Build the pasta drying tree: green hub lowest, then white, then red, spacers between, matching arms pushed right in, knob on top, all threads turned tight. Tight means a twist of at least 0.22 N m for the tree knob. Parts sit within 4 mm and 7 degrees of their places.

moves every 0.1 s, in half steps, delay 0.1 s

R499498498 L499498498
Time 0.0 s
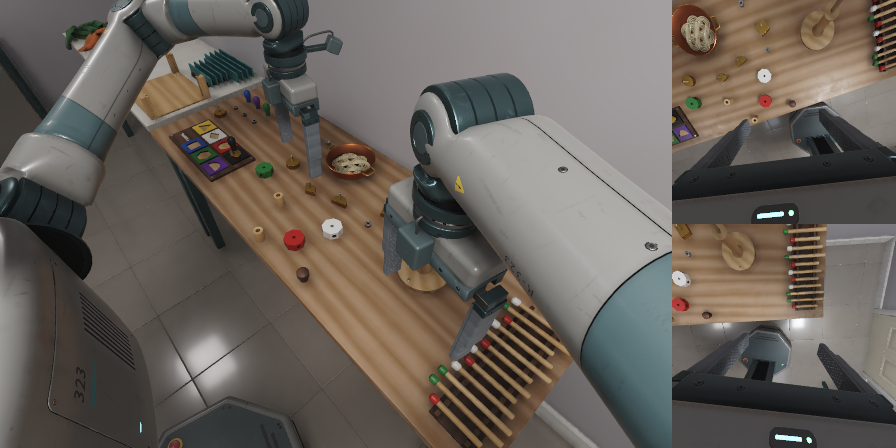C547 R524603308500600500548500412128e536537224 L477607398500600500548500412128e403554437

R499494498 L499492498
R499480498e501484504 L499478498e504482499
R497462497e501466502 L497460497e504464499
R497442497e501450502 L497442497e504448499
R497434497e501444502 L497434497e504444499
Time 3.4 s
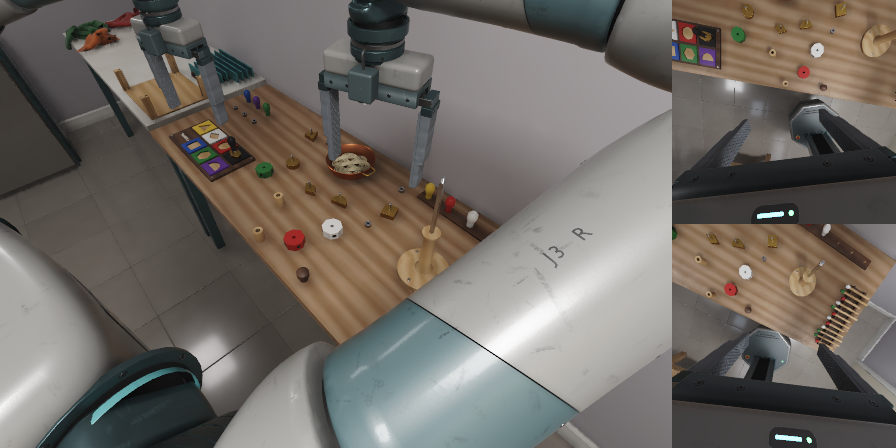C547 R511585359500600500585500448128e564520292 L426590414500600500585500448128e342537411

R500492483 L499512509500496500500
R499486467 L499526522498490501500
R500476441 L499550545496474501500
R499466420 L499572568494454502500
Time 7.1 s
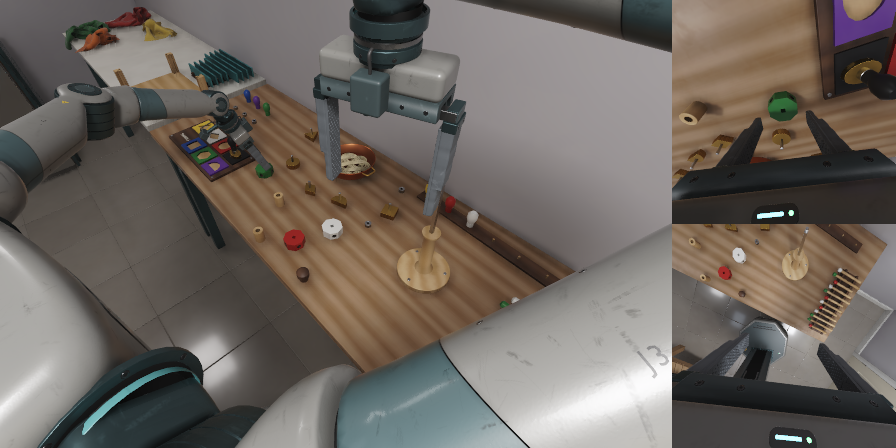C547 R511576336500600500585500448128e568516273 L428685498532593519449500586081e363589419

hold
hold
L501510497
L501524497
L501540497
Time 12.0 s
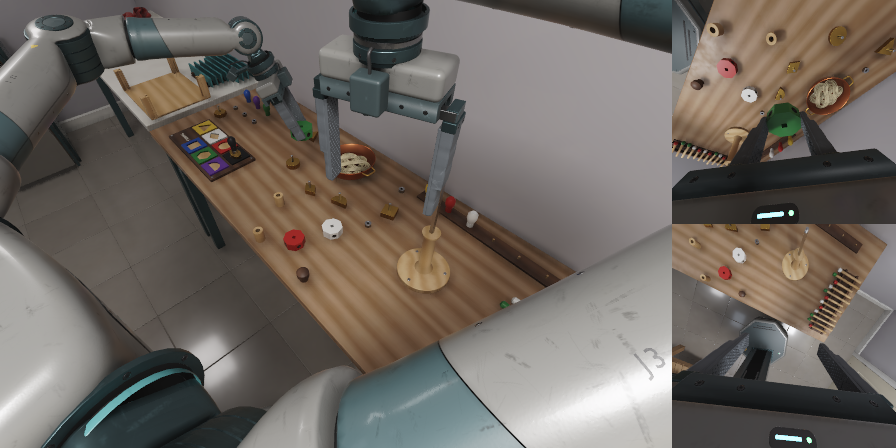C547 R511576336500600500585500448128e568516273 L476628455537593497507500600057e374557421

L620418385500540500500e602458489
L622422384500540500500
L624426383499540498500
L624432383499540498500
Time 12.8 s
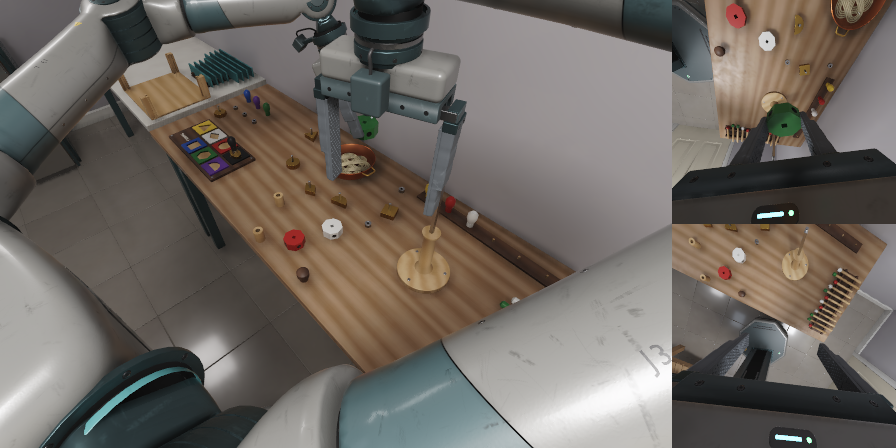C547 R511576336500600500585500448128e568516273 L517606418532593481549500587057e411546413

L627462375499538498500
L628474377499540498500
L627490380501538497500
L610516392501534497500e639528403
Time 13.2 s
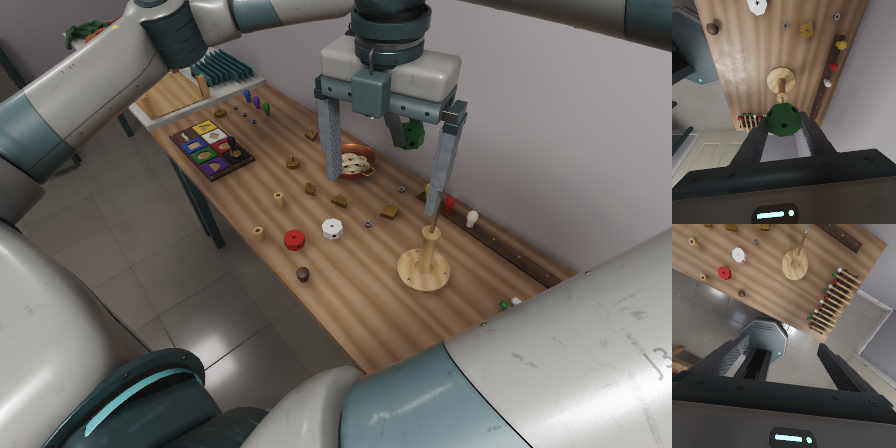C547 R511576336500600500585500448128e568516273 L538602399527593474567501574057e436547400

L588540413502526499500e610534411
L554550444501516497500
L525550470499508498500
L507534489
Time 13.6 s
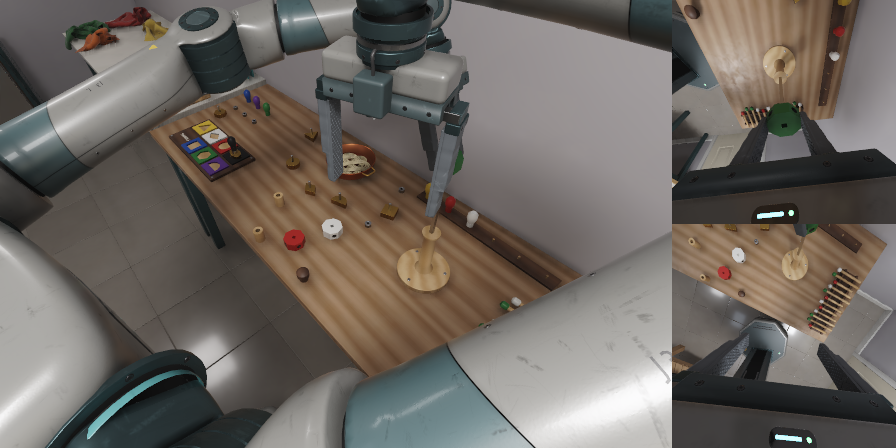C547 R512576336500600500585500448128e568516274 L550609387525593472575500566057e449552390

hold
L497506497
L497500497
hold
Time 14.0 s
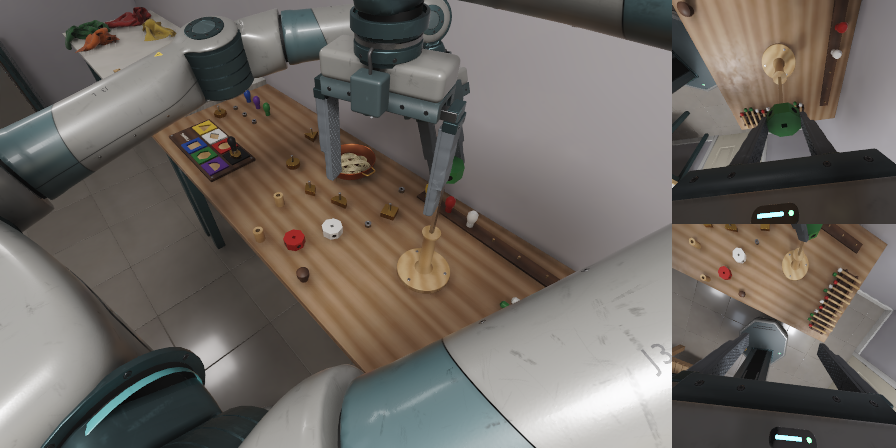C547 R511576336500600500585500448128e568516274 L551611387525592471576500565057e450553390

hold
hold
hold
L492498501
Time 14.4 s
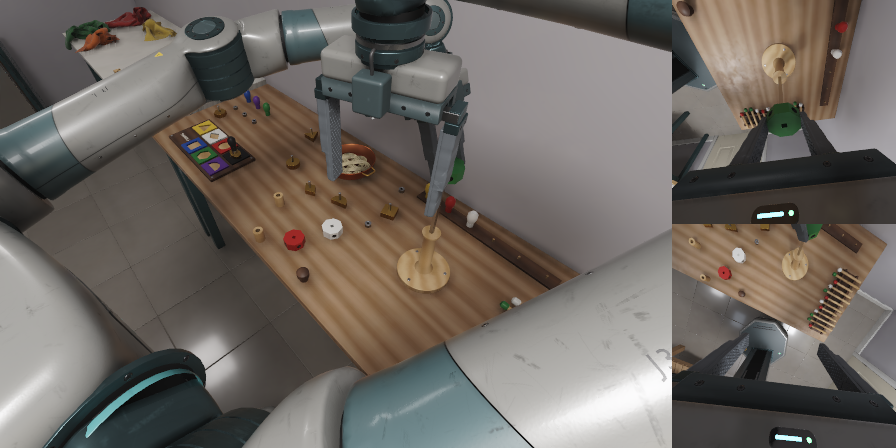C547 R511576336500600500585500448128e568516274 L551611387525593471576500565057e450553390

L492498501
L492498501
hold
hold
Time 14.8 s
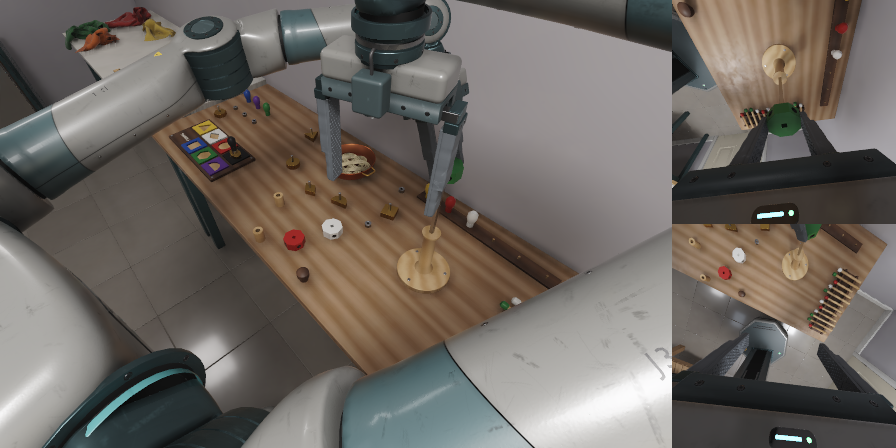C547 R511576336500600500585500448128e568516274 L550612388525593471576500565057e449553391

L496498499
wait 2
L495500498502502499500
L492504496
L492508496
L495510498
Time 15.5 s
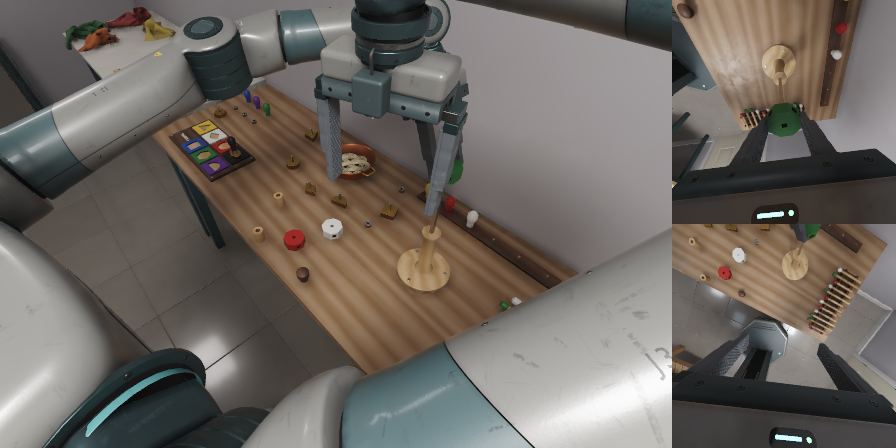C547 R511576336500600500585500448128e568516274 L550612387525593472576500565057e449554391

L496512499
L496512499
L495512498
L495512498
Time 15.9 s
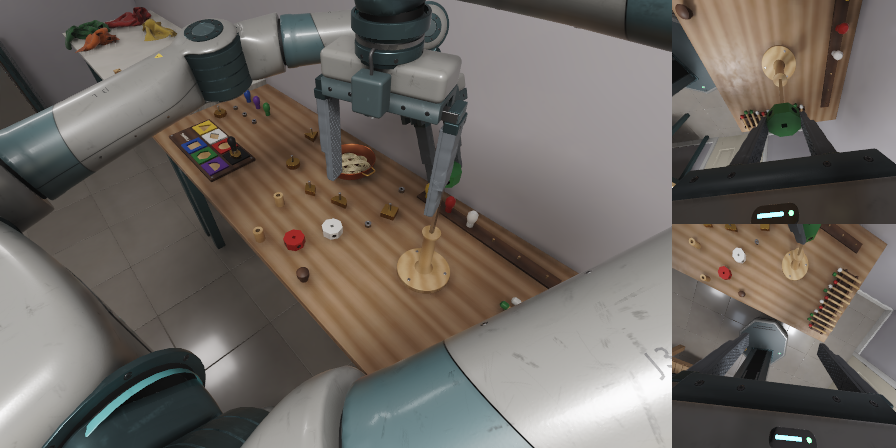C547 R511576336500600500585500448128e568516274 L550614387525593472576500565057e449555392

L495512498
L496512499
L497514499
L497512499
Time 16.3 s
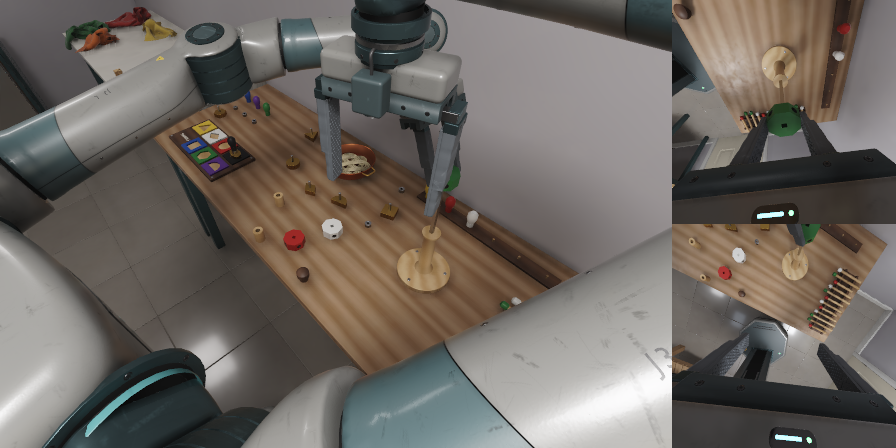C547 R511576336500600500585500448128e568516274 L550617387525593472576500565057e448556392

L497508499
L496504499
hold
hold
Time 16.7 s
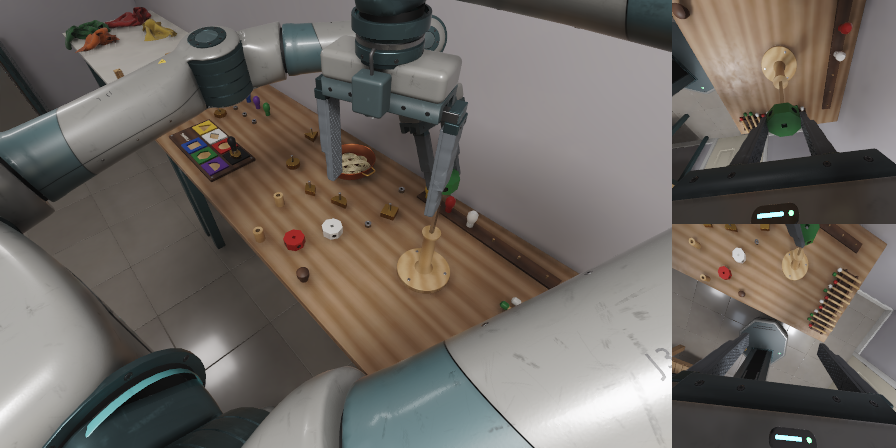C547 R511576336500600500585500448128e568516274 L550618387525593472576500565057e449557392

hold
L496514499
L496534499
L496562499
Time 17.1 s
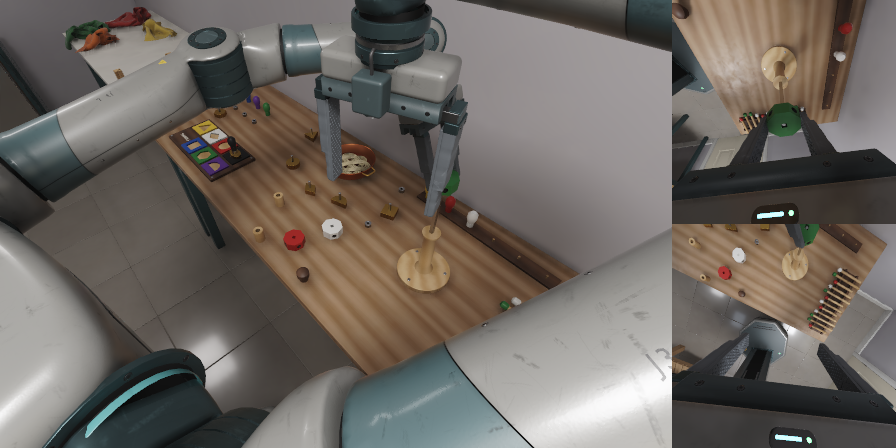C547 R511576336500600500585500448128e568516274 L550621387525593472576500565057e449559392

L496580499e506544498
L496590499
L496594499
L496594499
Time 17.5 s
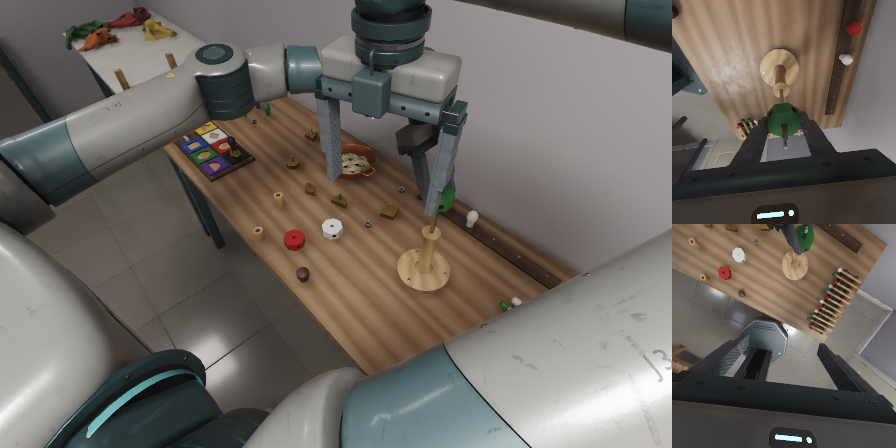C547 R511576336500600500585500448128e568516274 L550634387525593471576500565057e449566393

L496594499
L496590499
L496582499
L496564499
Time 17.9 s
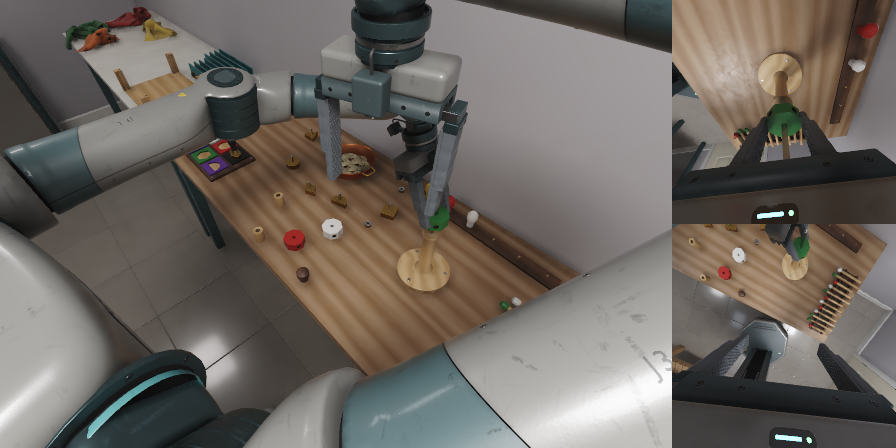C547 R511576336500600500585500448128e568516274 L550649387525593471576500565057e449575392

L496542499
L495522498
L496508499
hold
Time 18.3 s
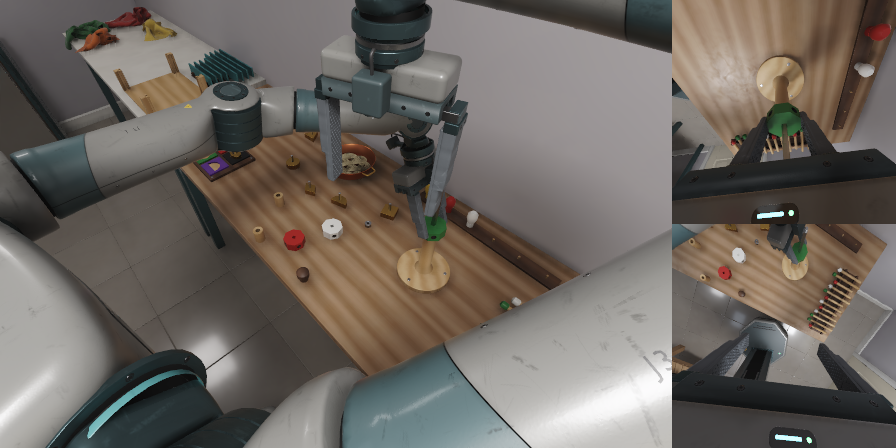C547 R511576336500600500585500448128e568516274 L550655387525593472576500565057e450579391

hold
hold
L496498499500500500515
hold
hold
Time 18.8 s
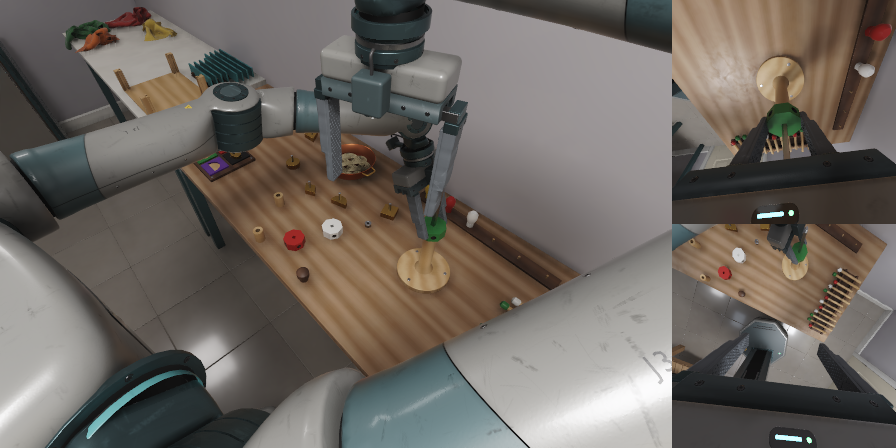C547 R511576336500600500585500448128e568516274 L550655387525593471576500565072e450579391

hold
L491492503
L481484518e493488509
L455478535
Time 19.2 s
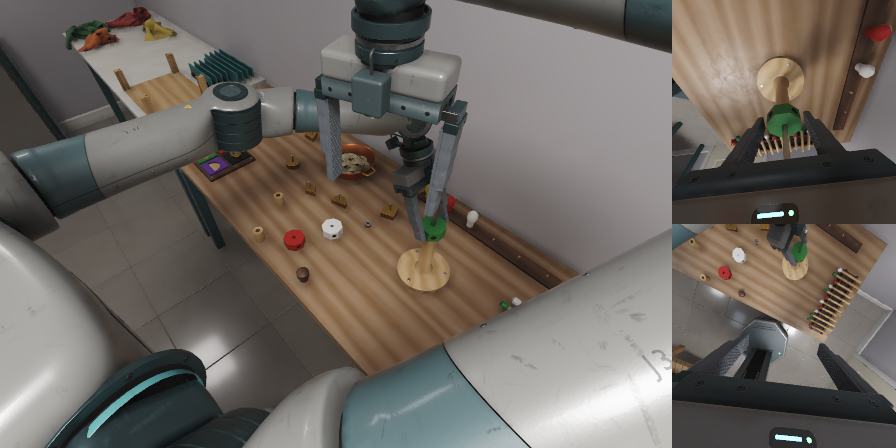C547 R511576336500600500585500448128e568516274 L549655388524593471576500565072e449579392

L422474554
L388480560
L358490562e370482594
L339500554e352482591
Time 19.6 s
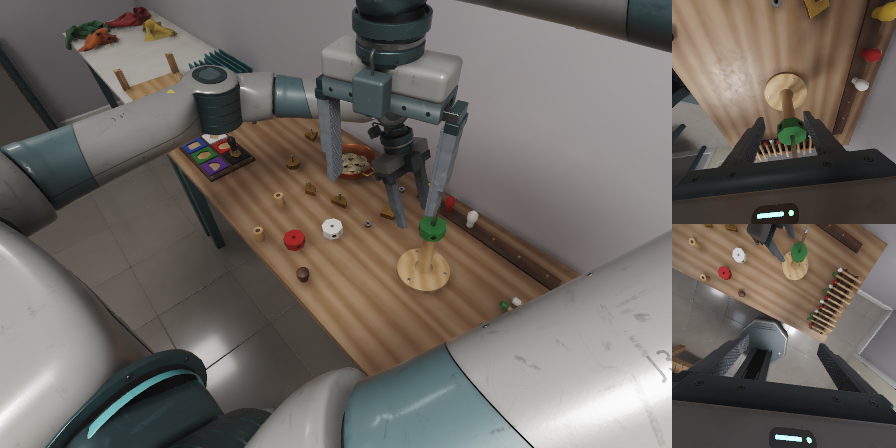C547 R511576336500600500585500448128e568516274 L534652397525593472576499565072e434575404

L330506548
L326512541499500503494
L325516540
L324518538499500503487e340504545
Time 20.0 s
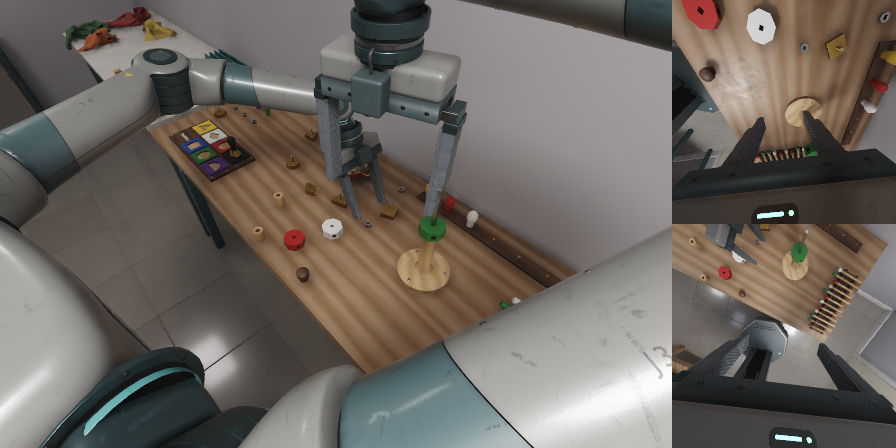C547 R511576336500600500585500448128e568516273 L507654405525593472576499565066e407572417

L324522536e340504534
L323526534498502501496e341506523
L325532533e345512513
L327538533e348516504
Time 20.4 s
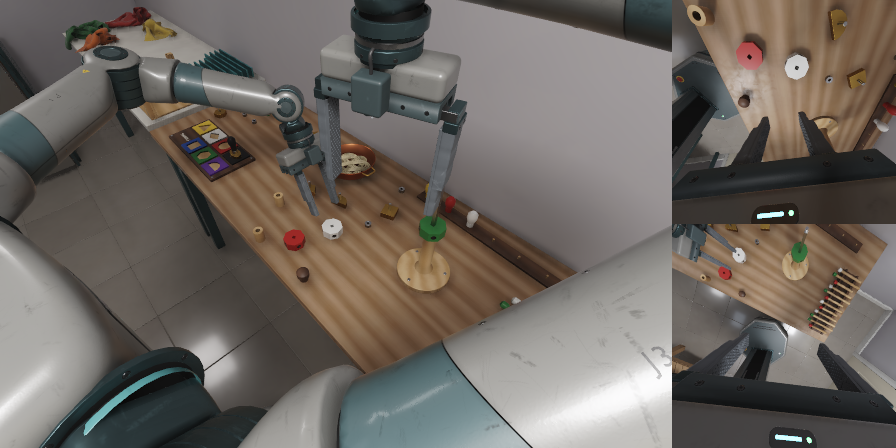C547 R511576336500600500585500448128e568516273 L479658411525593472576499565054e380573422

L329546532e351518494
L332554531
L336562529
L351572528501500502497
